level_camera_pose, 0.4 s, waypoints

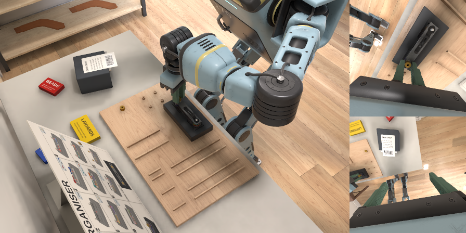R -234 521 1019, 0 100 0, -55 0 84, 110. L -10 785 715, 0 100 -1, -60 -1 -80, 18. Base. Camera 860, -2 78 63, 100 3 0
R442630505500600500445500584110 L497696429500600499440499420018 B500500500

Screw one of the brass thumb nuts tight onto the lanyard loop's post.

L497696429500600499513499401029
